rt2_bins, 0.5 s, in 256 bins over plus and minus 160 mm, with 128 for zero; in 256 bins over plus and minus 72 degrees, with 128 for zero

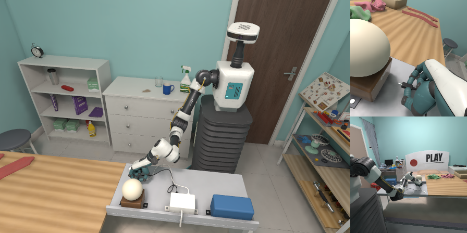R 510 -501 37, 33 -4 -94, -6 -100 3, 1, tips 18 35 106, 19 56 108, 6 46 62, -11 43 55, -22 42 51. Base. Camera 1124 -328 842, -84 -1 -54, -5 100 6

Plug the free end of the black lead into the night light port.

0 144 127 126 128 129 127 255 128 126 129 128 130 129 128 128 127 128 129 128 128 128 128 128 128 128
